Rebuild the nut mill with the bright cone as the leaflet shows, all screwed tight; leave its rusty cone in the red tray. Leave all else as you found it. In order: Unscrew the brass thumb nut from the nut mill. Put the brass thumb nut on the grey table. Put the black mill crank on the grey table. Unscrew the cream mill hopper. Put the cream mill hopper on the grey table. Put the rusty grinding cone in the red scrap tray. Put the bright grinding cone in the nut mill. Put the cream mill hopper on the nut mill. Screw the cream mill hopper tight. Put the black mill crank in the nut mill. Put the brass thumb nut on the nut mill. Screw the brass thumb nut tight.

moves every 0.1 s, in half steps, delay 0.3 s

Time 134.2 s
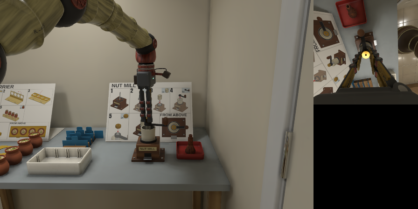C514 R491566469500600500477500403026e451474374

R499496497500514500500
R499496497502538501500
R499496497502568501500
R499496497500594500500
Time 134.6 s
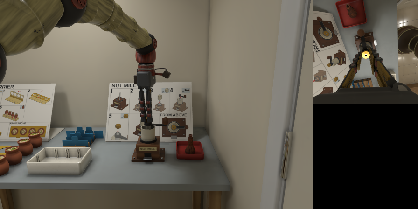C514 R491566469500600500477500403025e451474374

R499496497500610500500
R499496497500614500500
R499496497502616501500
R499496497502616501500
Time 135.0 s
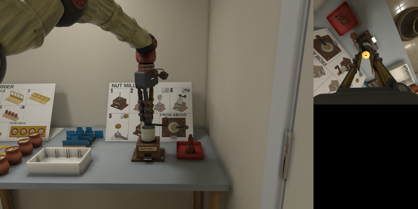C514 R491566469500600499430500428025e451474374

R501496498500616500500
R501496498500616500500
R501496498500618500500
R501496498503618499500
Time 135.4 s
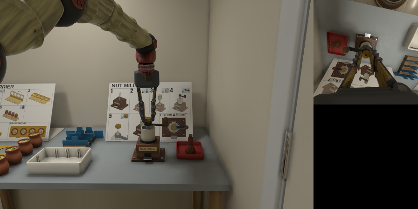C514 R491566469500600500400500503025e451474374

R501496498503616499500
R501496498501616498500
R501496498500616500500
R501496498502616501500
